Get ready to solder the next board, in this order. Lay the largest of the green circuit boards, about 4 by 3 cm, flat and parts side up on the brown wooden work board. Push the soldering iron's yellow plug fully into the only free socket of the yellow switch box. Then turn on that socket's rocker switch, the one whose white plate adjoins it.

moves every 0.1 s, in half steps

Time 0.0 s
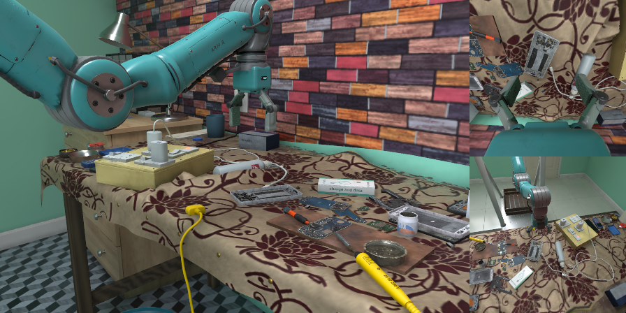C513 R509537472500600500432500573096

R499498498500500500493
R507498492501506497500
R519500484499514494477
R536506469499524489500
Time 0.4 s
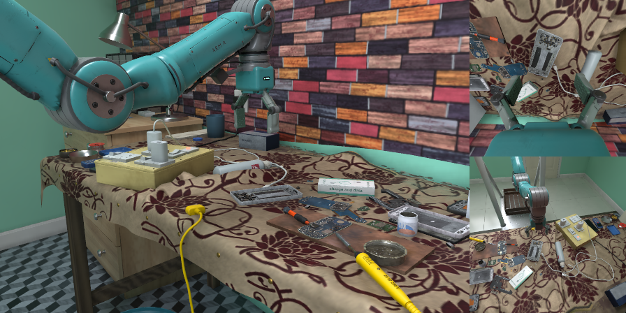C513 R512538470503600499438502578087

R555510453499536485461
R568512444499546480500
R572514442500550478489
R566518445499550476500
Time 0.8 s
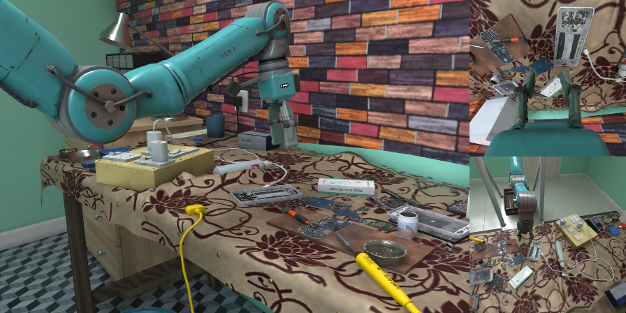C513 R527541458517598496469510595048

R557522454497552477500
R550526462497552477500
R544526467499552476495
R540528469499552476500
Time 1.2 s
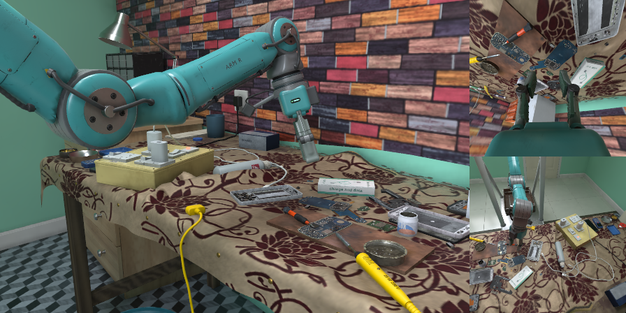C513 R538548450530594485510513599043

R539530470498552474500
R539530470499552476500
R539528470497552477495
R541528466497552477500
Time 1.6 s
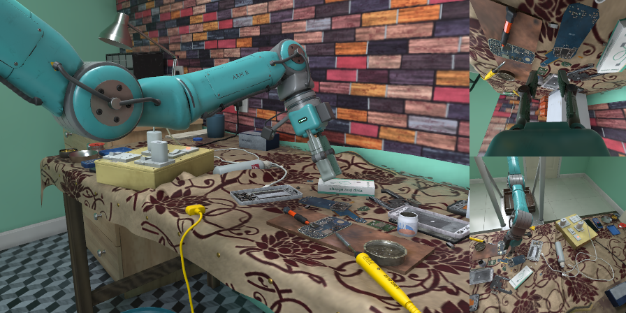C513 R547555443536588469550509586038

R544530463500550478500
R546532457499542480500
R548532456499530485500
R540526460500520491500
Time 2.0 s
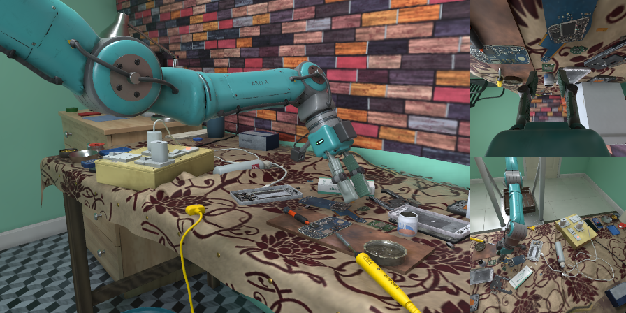C513 R558563434537583458573502568038

R530516470501514493500
R514506484500508496500
R504500494
R499498498
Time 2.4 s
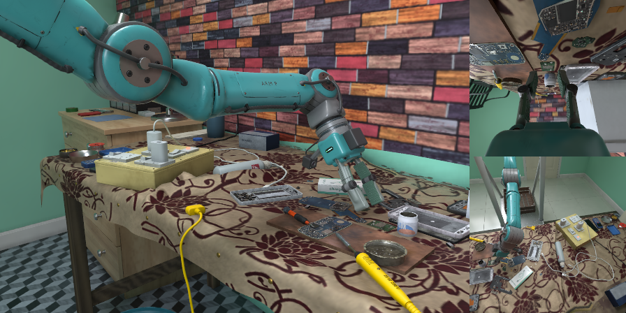C513 R561564431537582456577500564038

hold
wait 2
R497496499
R496494500
hold
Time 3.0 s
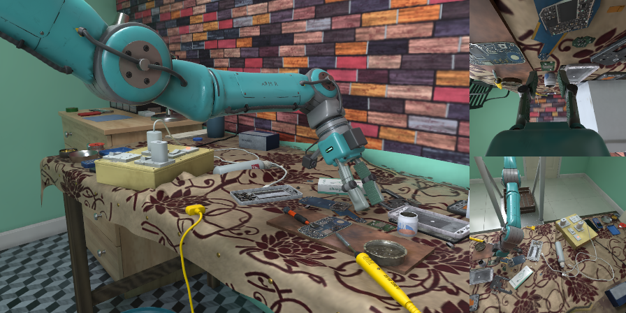C513 R560564431537582456577500564038

hold
R500500496
R505510491
R509520487
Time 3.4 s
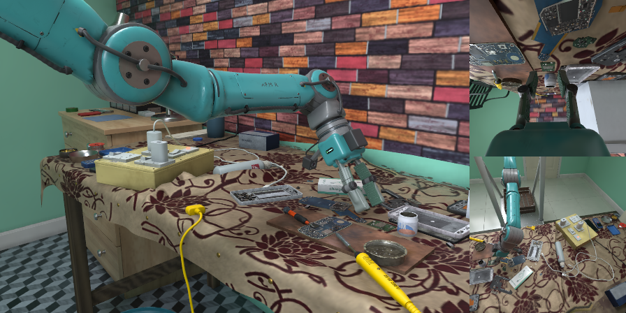C513 R561565430537582456577500564038

R511522486
R507518488
R506512490
R503510492
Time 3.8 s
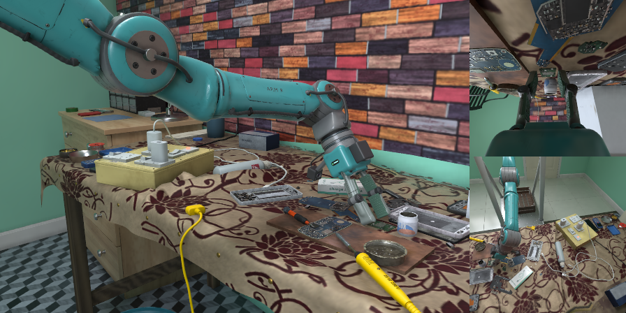C513 R563570428537582456577500564038

R502504495
hold
R498502496502500499490
hold
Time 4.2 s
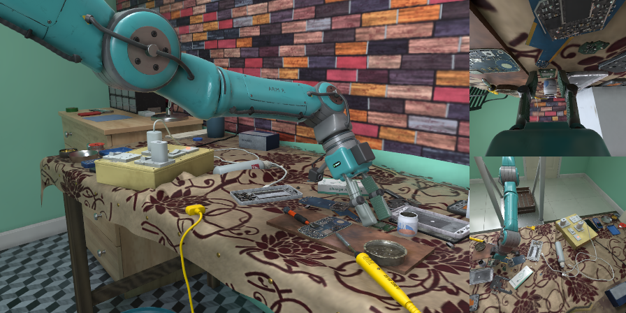C513 R563571428537582456577500564038

hold
hold
hold
hold
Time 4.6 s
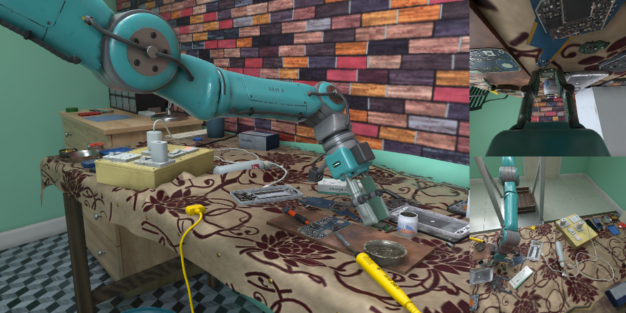C513 R563570428537582456577500564030

hold
R498502496
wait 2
R498486496
R497472495
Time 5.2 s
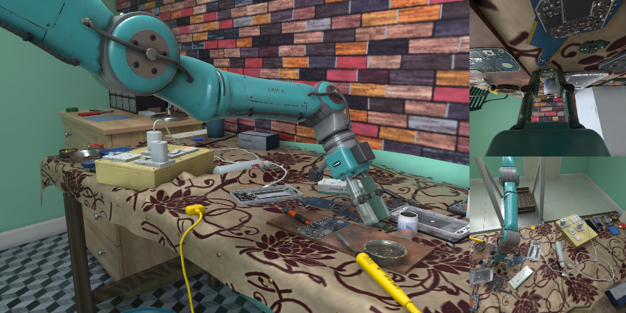C513 R563570428537582456577500564030

R492464488
R480466478
R466480463
R458492452
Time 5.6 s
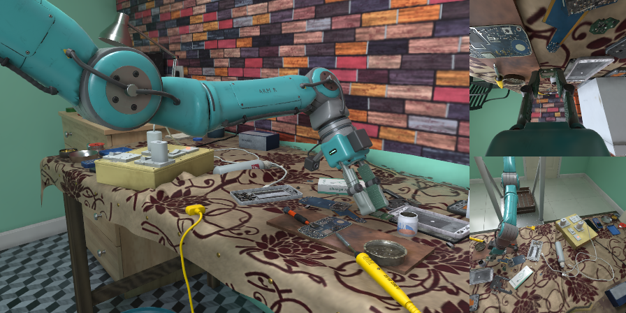C513 R559564423537582457577499564030

R458502452498500501500
R465506461
R480514477
R491520491
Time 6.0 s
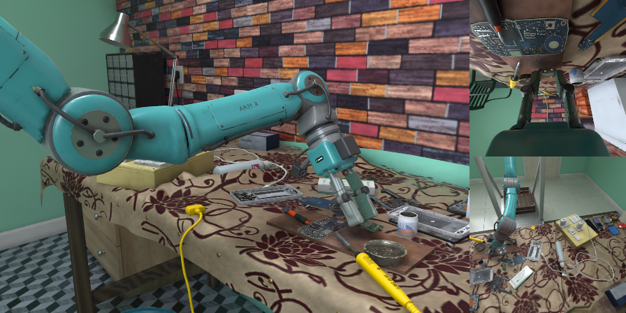C513 R553566415537582457576500564030

R497518499
R500512500
R499504498
hold
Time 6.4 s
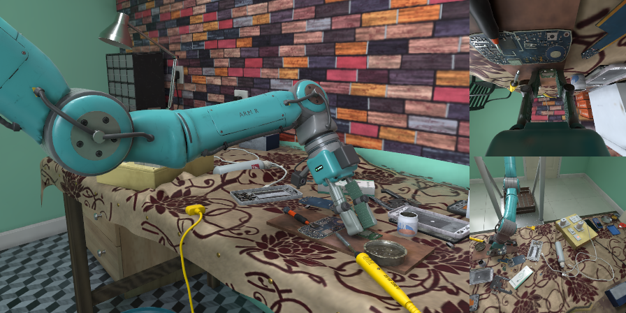C513 R553569415537582456577500564030

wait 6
R499498498500500500509
hold
hold
R500496500
hold
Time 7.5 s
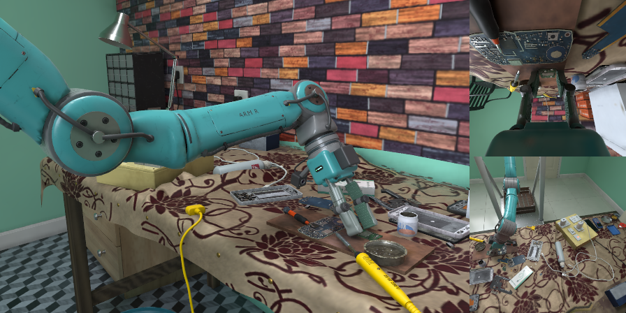C513 R553569415537582456577500564038

hold
hold
hold
R492482506
R480466514503500501500
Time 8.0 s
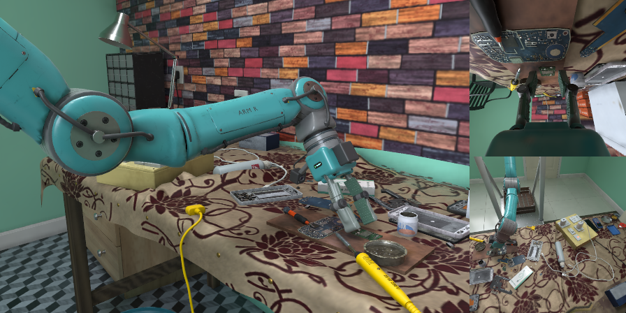C513 R552566416537582456577500564039

R461456520512502505503
R442456522522504513506
R425460519536506522500
R414468516543508528509
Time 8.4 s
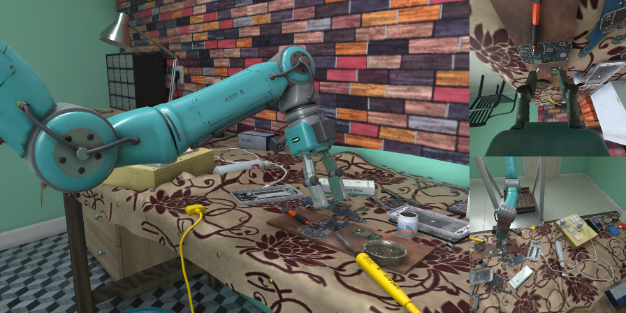C513 R538558421525593474579496561045

R417480512546510531500
R422490510548510530500
R424496509548510530503
R424498509549508531505
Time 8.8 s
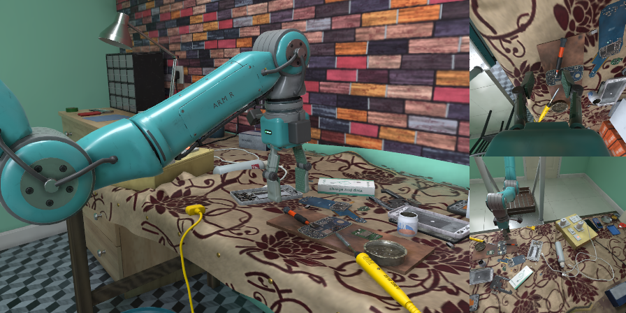C513 R521556424504600508584492554053

R426498508549508531500
R426498508547508532503
R424496509549508531500
R424498509549510531500
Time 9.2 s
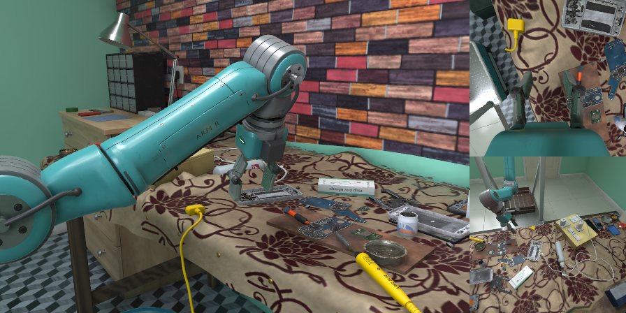C513 R504556426484589543589494546056

R424504513546508531500
R426512517543508528500
R430524521535506521500
R438530524525504514503
